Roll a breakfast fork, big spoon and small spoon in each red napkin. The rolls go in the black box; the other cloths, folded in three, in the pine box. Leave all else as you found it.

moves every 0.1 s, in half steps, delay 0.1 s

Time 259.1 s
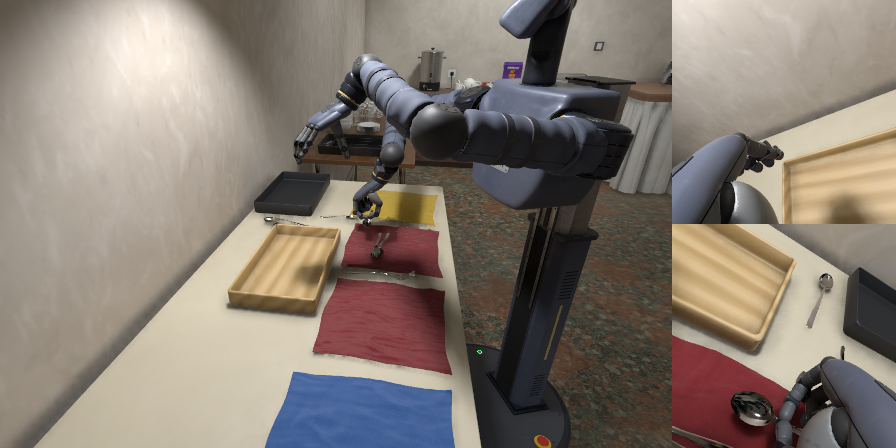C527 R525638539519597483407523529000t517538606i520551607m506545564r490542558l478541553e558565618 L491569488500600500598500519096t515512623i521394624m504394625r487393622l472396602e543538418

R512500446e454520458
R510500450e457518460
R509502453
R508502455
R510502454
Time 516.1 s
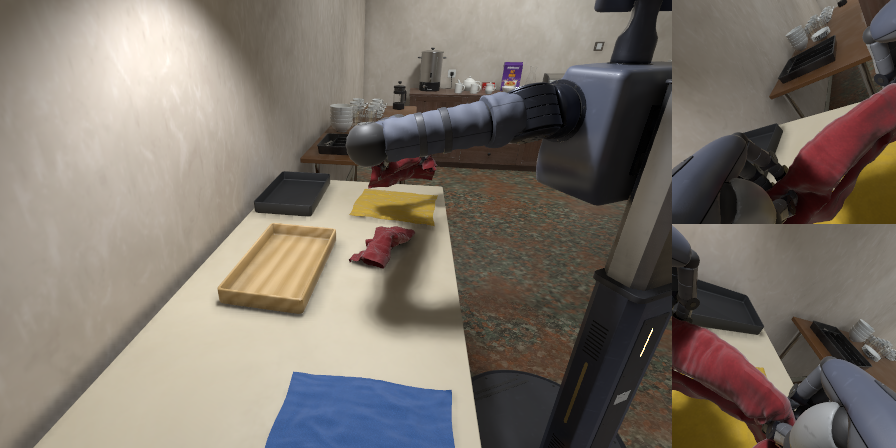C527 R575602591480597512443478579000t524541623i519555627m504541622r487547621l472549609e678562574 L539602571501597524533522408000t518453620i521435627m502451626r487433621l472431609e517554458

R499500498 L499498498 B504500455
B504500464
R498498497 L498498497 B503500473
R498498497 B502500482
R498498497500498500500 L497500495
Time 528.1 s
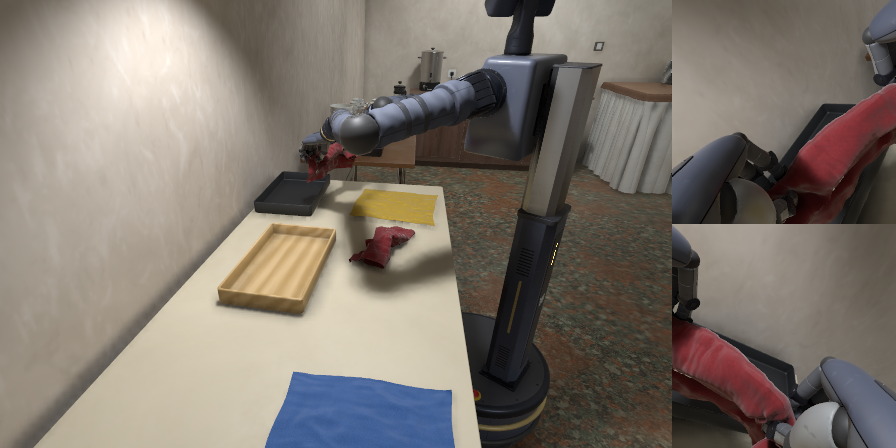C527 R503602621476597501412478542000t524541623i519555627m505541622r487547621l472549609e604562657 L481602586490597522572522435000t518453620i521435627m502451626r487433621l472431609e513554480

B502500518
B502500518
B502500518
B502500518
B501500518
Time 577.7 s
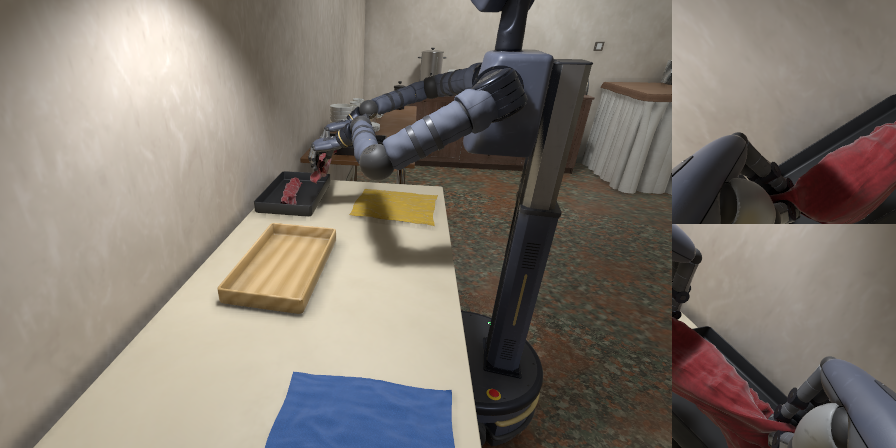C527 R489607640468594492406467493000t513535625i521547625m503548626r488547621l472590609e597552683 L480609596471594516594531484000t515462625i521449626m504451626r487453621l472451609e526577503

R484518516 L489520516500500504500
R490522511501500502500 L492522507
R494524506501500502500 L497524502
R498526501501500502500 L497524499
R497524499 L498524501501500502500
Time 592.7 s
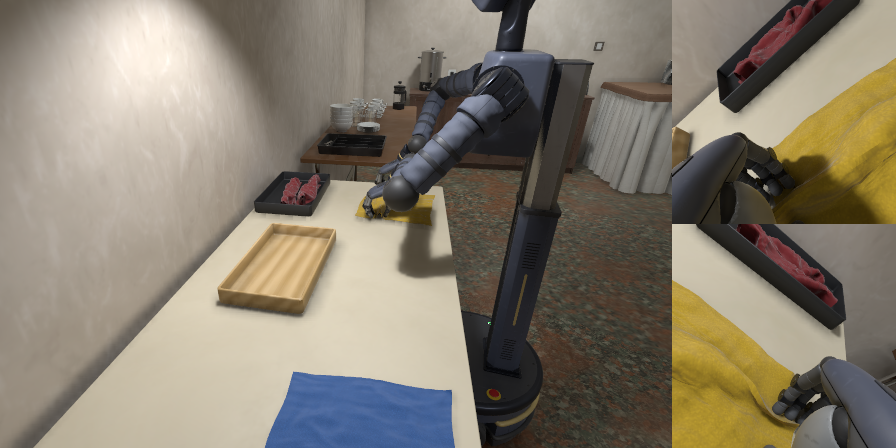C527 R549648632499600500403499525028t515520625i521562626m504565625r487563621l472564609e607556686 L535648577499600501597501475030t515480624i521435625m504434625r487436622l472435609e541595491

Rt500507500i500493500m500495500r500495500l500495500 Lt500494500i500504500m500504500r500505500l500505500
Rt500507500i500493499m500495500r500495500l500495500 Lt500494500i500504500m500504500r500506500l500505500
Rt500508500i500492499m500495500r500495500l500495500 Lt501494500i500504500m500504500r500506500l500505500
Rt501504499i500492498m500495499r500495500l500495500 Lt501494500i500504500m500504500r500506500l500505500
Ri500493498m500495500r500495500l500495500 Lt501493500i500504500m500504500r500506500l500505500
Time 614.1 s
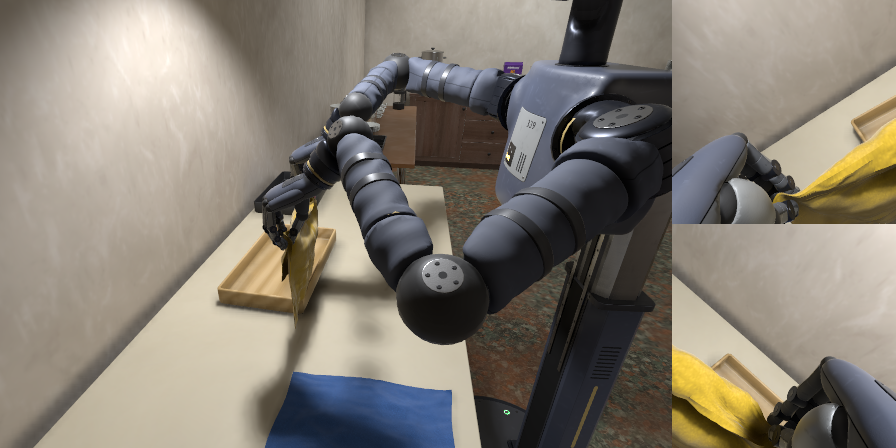C527 R481585473494600500401494508000t515539623i522549625m502546625r487547622l473549609e542525544 L476585415494600500599506492000t514460624i523449626m504450625r487453622l472451609e527564339

B501500469
B501500476
L501500497 B501500482
R498500497502498499500 Le500492496 B500500488
L501500497
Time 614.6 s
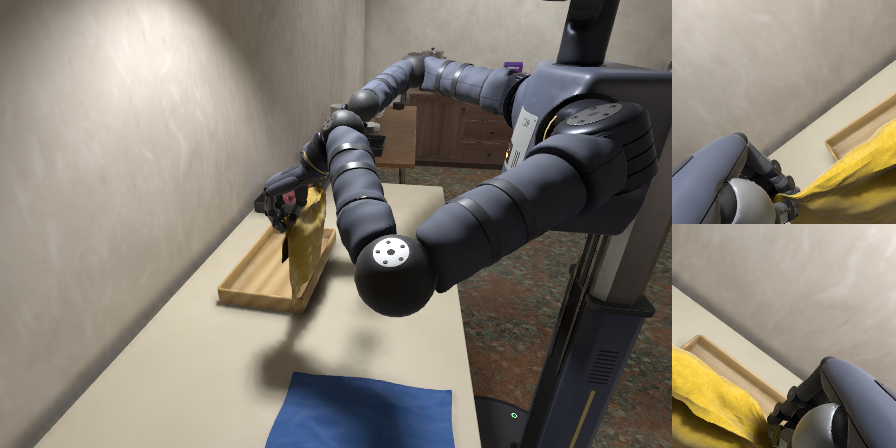C527 R486586487494600501402494519000t515539623i522549625m502546625r487547622l473549609e554525551 L475585430494600501598506482000t514460624i523449626m504450625r487453622l472451609e517564349

R502498499500500500500
hold
hold
R498500501
hold
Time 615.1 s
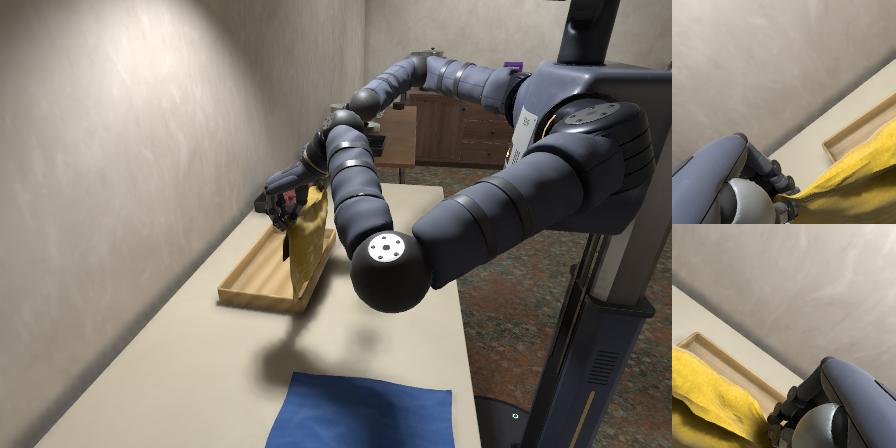C527 R487585488494600501402494519000t515539623i522549625m502546625r487547622l473549609e555525552 L475585431494600501598507481000t514460624i523449626m504450625r487453622l472451609e517563349

hold
hold
hold
hold
hold
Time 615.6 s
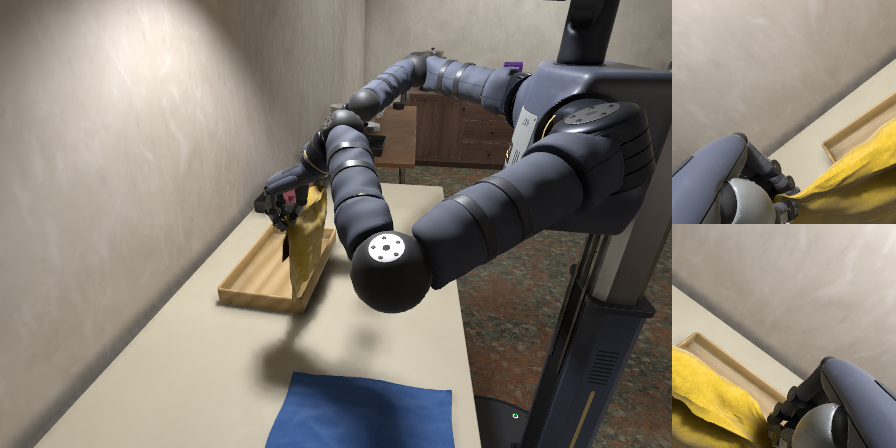C527 R486585488494600501402494519000t515539623i522549625m502546625r487547622l473549609e555525552 L475585431494600501598506481000t514460624i523449626m504450625r487453622l472451609e517563349

hold
hold
hold
hold
hold
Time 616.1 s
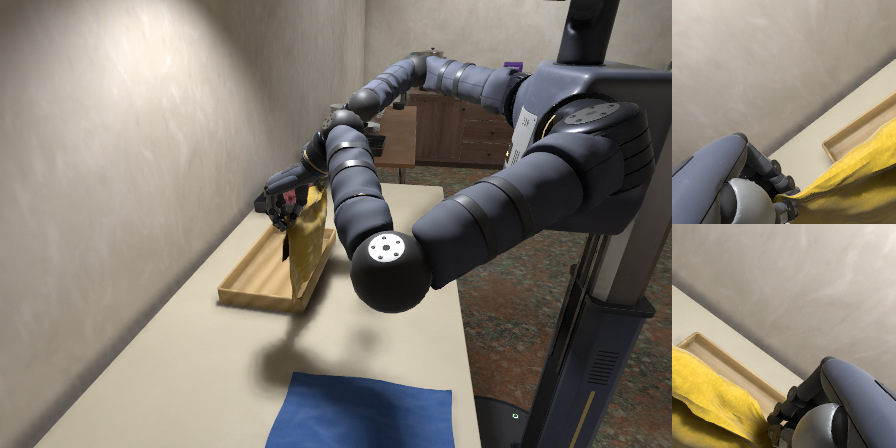C527 R486585488494600501402494519000t515539623i522549625m502546625r487547622l473549609e555525552 L475585431494600501598506481000t514460624i523449626m504450625r487453622l472451609e517563349

hold
R497500507 L497500507
R490500515 L490500515
R484502531 L481502530
R476504542 L474502542
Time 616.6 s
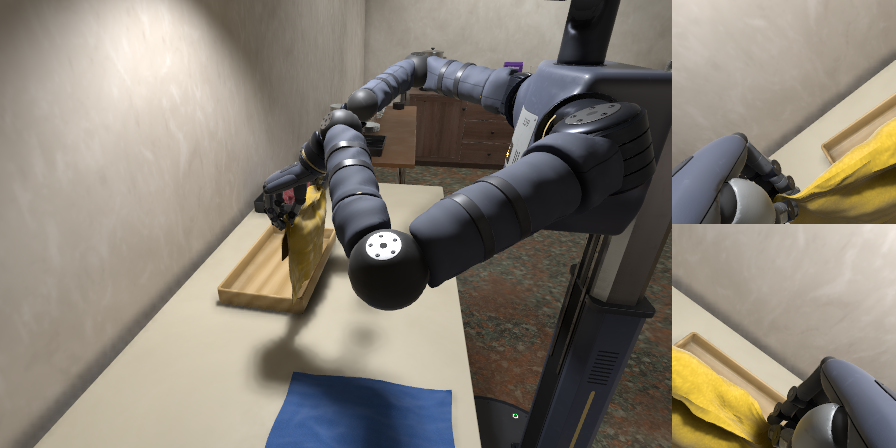C527 R485585490494600501402494519000t515539623i522549625m502546625r487547622l473549609e556525552 L474585433494600501598506481000t514460624i523449626m504450625r487453622l472451609e516563351

R470504551 L470504551
R468504552500502500500 L468504552
R468504552 L466504553500502500500
R468504552 L468504552
R470506551e509500507 L469506549
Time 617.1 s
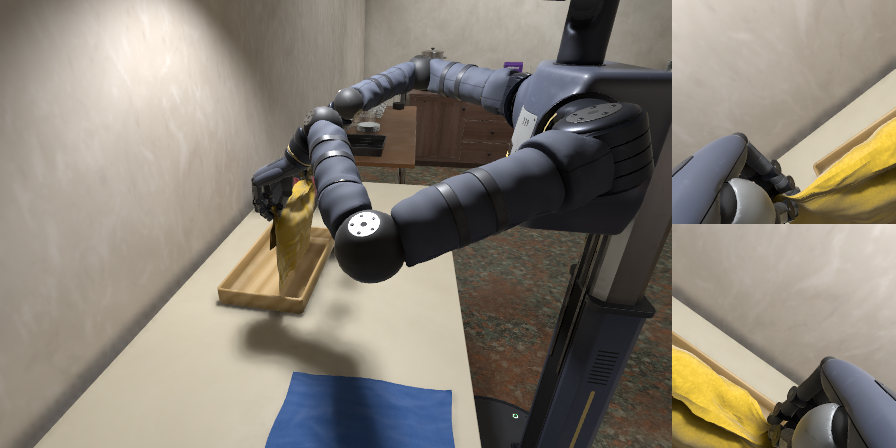C527 R477587503494600501402494520000t515539623i522549625m502546625r487547622l473549609e559527556 L465587447494600501598506480000t514460624i523449626m504450625r487453622l472451609e512563364

R474510546 L471510545
R476516538 L475516536
R481524530 L480522529
R484526524 L484526524
R488526519 L488526519
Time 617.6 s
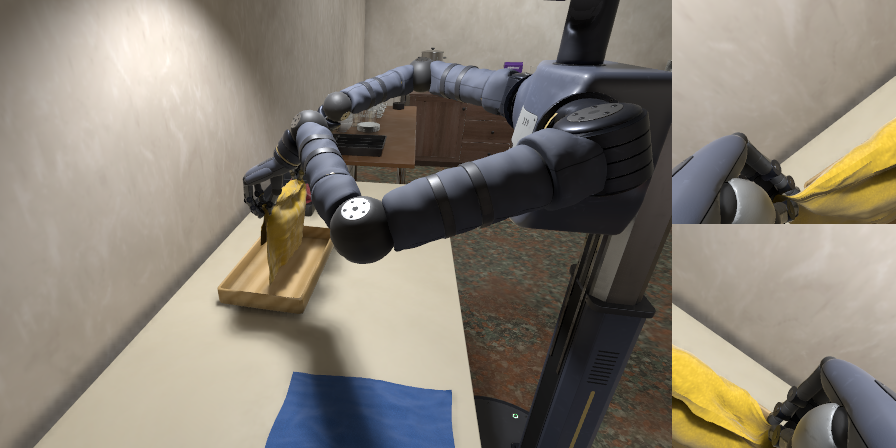C527 R470591514494600501402494520000t515539623i522549625m502546625r487547622l473549609e561529557 L458591457494600501598506480000t514460624i523449626m504450625r487453622l472451609e510562375

R491526512 L493526511
R496524505 L497524507
R499524503 L498524501e502506499
R500520500 L500522500e502504496
R500516500 L499514498
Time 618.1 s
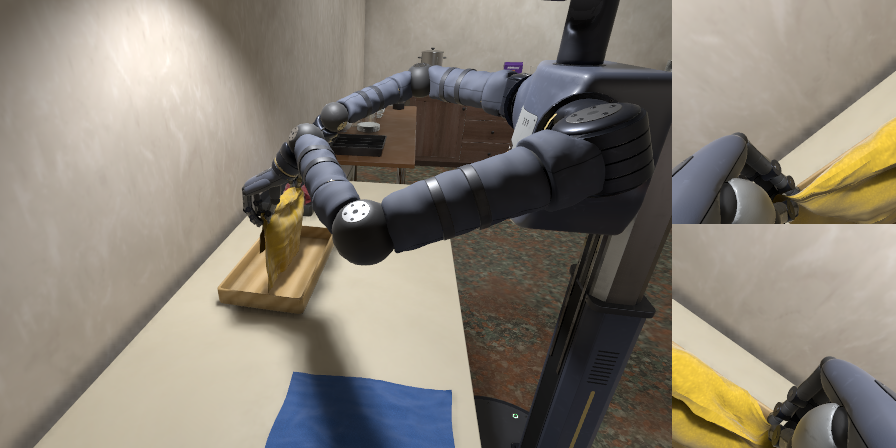C527 R469598516494600501402494520000t515539623i522549625m502546625r487547622l473549609e560532557 L457598459494600501598506480000t514460624i523449626m504450625r487453622l472451609e511565378

R500510500 L500510500
hold
hold
hold
hold
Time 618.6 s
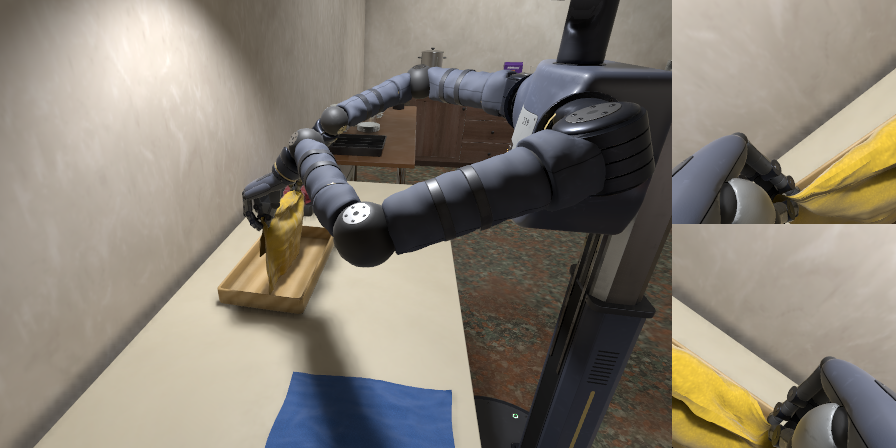C527 R469600516494600501402494520000t515539623i522549625m502546625r487547622l473549609e560534557 L457600459494600501598506480000t514460624i523449626m504450625r487453622l472451609e511566378

hold
hold
hold
hold
R502500499
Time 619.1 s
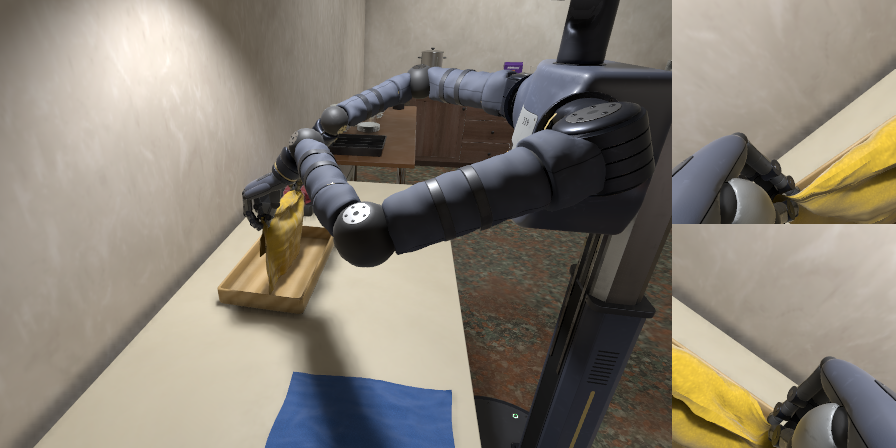C527 R469600516494600501402494520000t515539623i522549625m502546625r487547622l473549609e560533557 L457599459494600501598506480000t514460624i523449626m504450625r487453622l472451609e511566378

hold
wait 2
R499500503 L498502501
R497502507 L498504504
R496504512 L497508511
R493506516 L495510515
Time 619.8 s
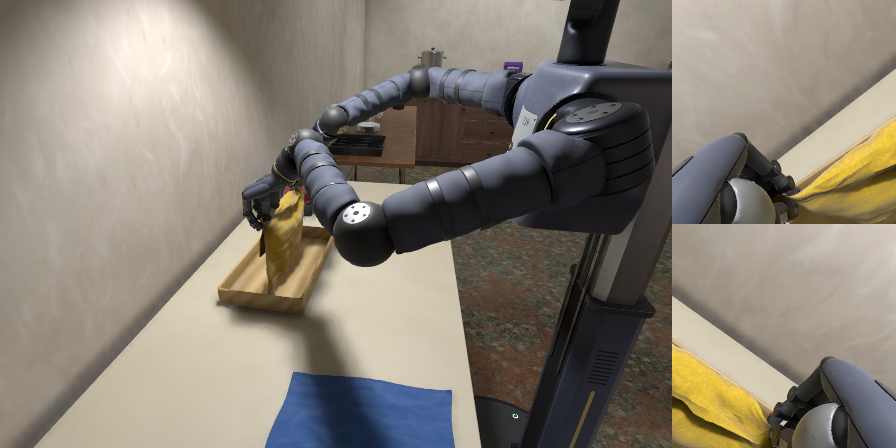C527 R468600517494600501402494520000t515539623i522549625m502546625r487547622l473549609e560534557 L456600460494600501598506480000t514460624i523449626m504450625r487453622l472451609e511566379

R491508517 L493512516
R492510514 L492514514
R492514510 L492516510
R490518506 L490518506
R488518503 L489518504
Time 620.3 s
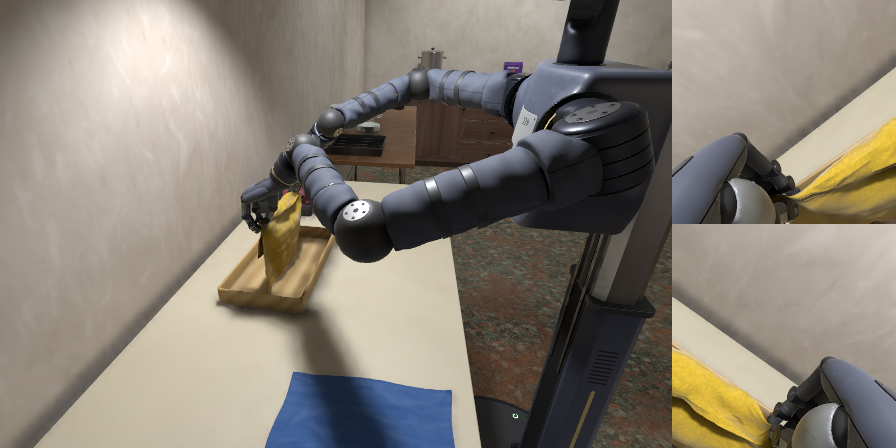C527 R466603521494600501402494520000t515539623i522549625m502546625r487547622l473549609e560535557 L454604464494600501598506480000t514460624i523449626m504450625r487453622l472451609e511567383

R486518504 L488518503
R485518502e487504489 L487520501
R485518502e489504490 L485520502
R483518503e489506490 L483520503
R481518504 L483518503
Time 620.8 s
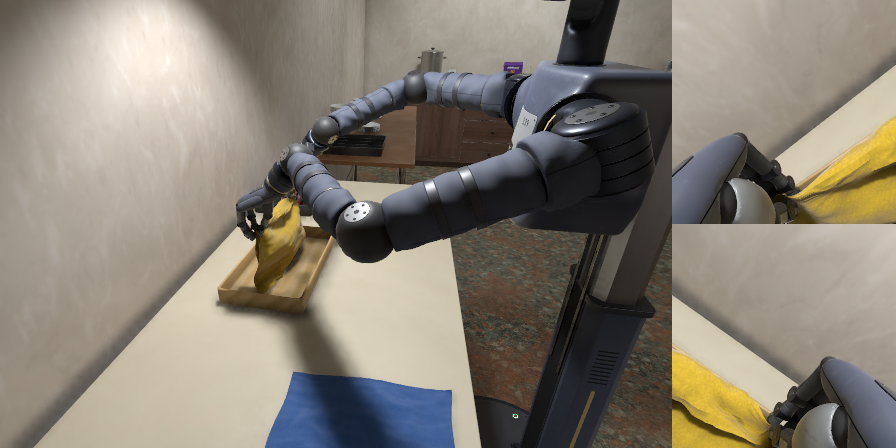C527 R462608522494600501402494520000t515539623i522549625m502546625r487547622l473549609e557537554 L451609465494600501598506480000t514460624i523449626m504450625r487453622l472451609e512568385

R481520504 L483520503
R481518504 L480518502
R480518502 L480520502
R481518504 L481520504
R481518504 L481520504
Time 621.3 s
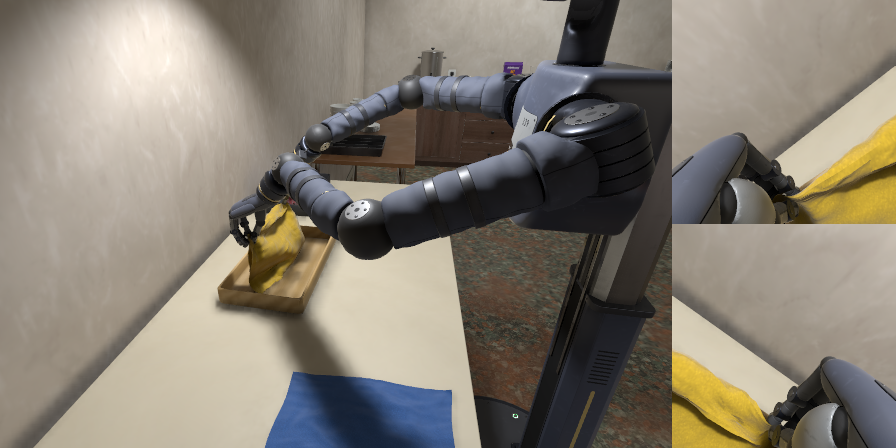C527 R457613523494600501402494520000t515539623i522549625m502546625r487547622l473549609e553540551 L446614466494600501598506480000t514460624i523449626m504450625r487453622l472451609e513569389

R481518504 L480518502
R481520504 L481518504
R481518504 L481520504
R481518504 L480520502
R483518503 L481518504
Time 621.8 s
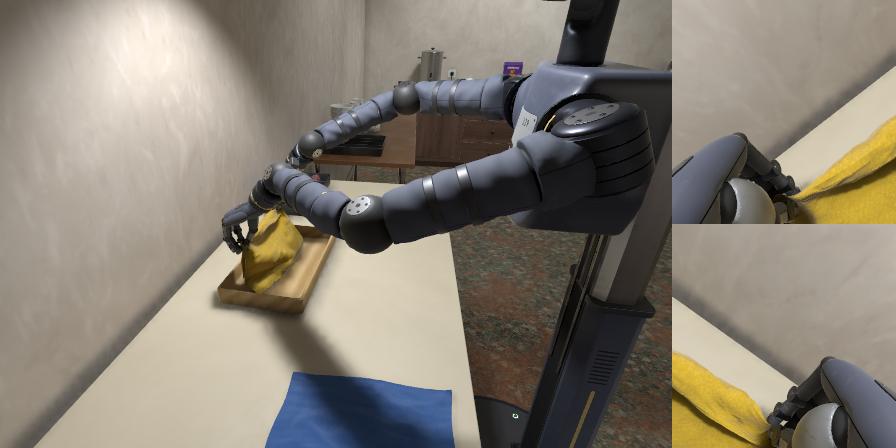C527 R452618524494600501402494520000t515539623i522549625m502546625r487547622l473549609e550544547 L441620467494600501598506480000t514460624i523449626m504450625r487453622l472451609e513569394

R483518503 L479518503
R481518504 L480518505
R481518504 L481518504
R483516503 L483516503
R488512503 L487512501
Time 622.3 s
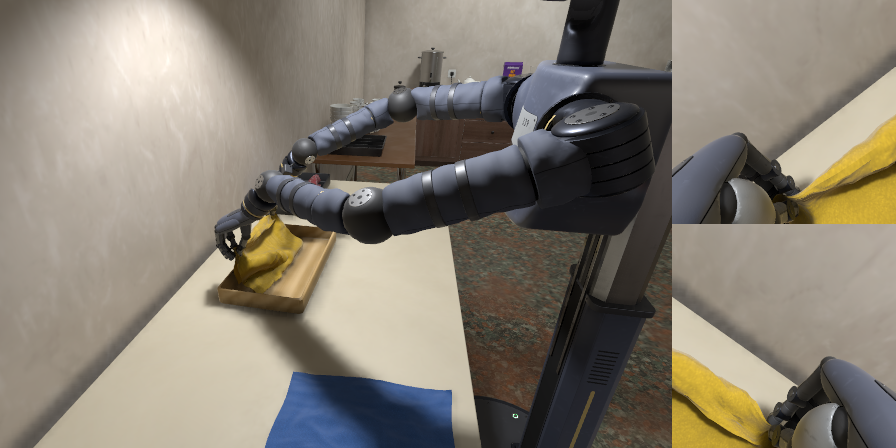C527 R447623525494600501402494520000t515539623i522549625m502546625r487547622l473549609e546548542 L435625468494600501598506480000t514460624i523449626m504450625r487453622l472451609e515568400

R494508501 L494508501
R497504499 L498504501
hold
hold
hold
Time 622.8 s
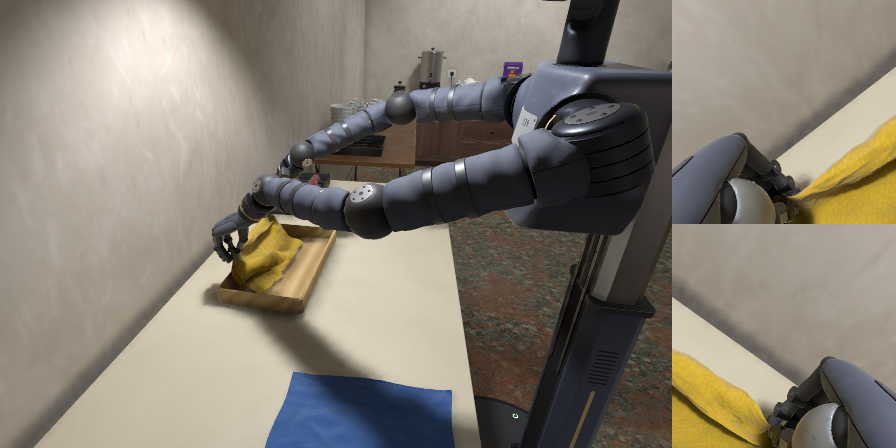C527 R446625525494600501402494520000t515539623i522549625m502546625r487547622l473549609e545549540 L434627468494600501598506480000t514460624i523449626m504450625r487453622l472451609e515568404

hold
hold
hold
hold
hold
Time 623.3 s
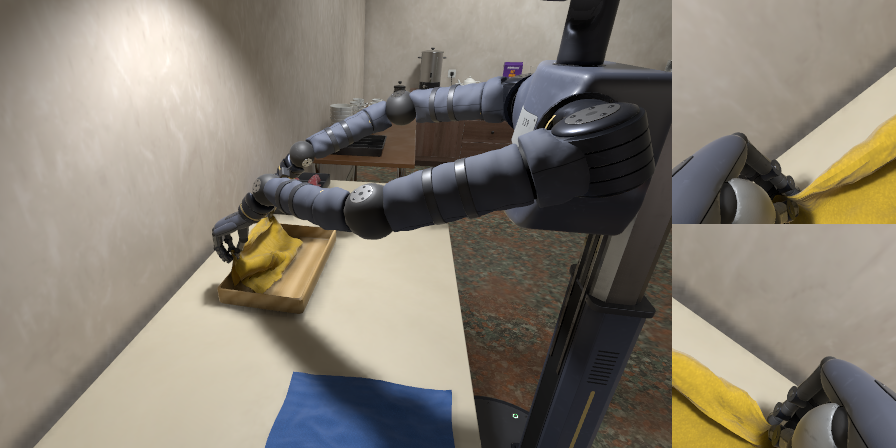C527 R446625525494600501402494520000t515539623i522549625m502546625r487547622l473549609e545549540 L434627468494600501598506480000t514460624i523449626m504450625r487453622l472451609e515568403

R500498500
R504492500 L503492498
R511486498e507484512 L510486497
R519474496e512476521 L517474497
R525466494e515472526 L524464493e488496461
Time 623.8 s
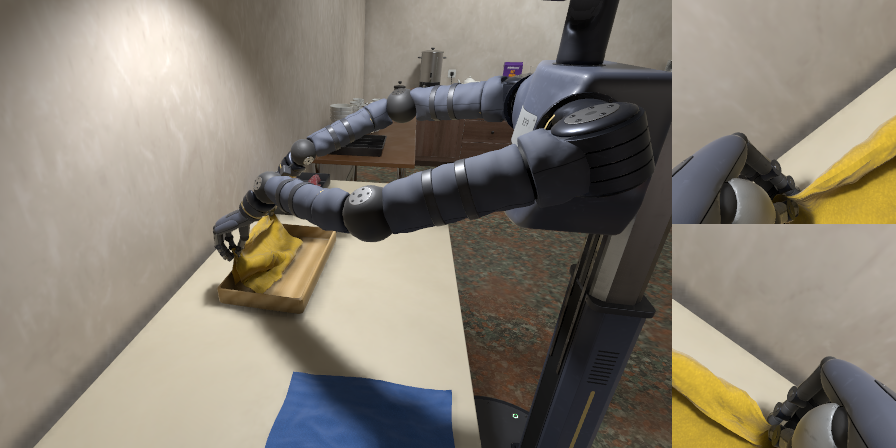C527 R447623525494600501402494520000t515539623i522549625m502546625r487547622l473549609e546548541 L435625468494600501598506480000t514460624i523449626m504450625r487453622l472451609e515568402

R527458495 L528456492
R531456493 L531456493
R534456494 L532456495
R534456494 L533456492
R535460493 L535458493
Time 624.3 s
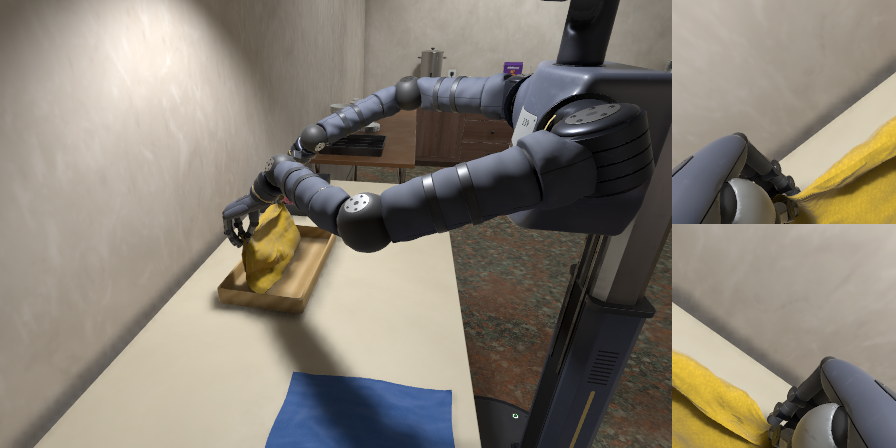C527 R455612523494600502402494520000t515539623i522549625m502546625r487547622l473549609e551541549 L443613466494600501598507480000t514460624i523449626m504450625r487453622l472451609e512567392

R537460492 L537460492
R540462492 L539462491
R541464491e528476523 L540464492e496498486
R541468491e526476520 L541468491e495492477
R540472492 L541472491e495490477
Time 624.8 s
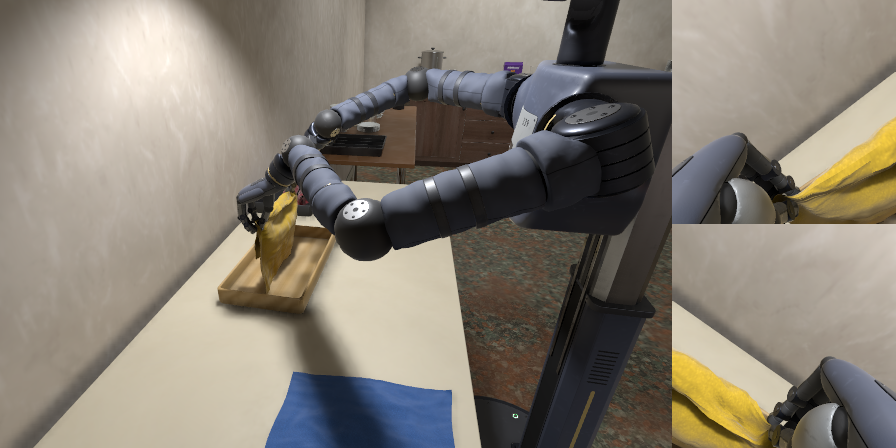C527 R465602521494600501402494520000t515539623i522549625m502546625r487547622l473549609e559535556 L453603464494600501598506480000t514460624i523449626m504450625r487453622l472451609e511567385

R535480493 L537478492
R534486494 L534486494
R531492493 L531494493
R528496492 L529496494
R521498497 L522498494
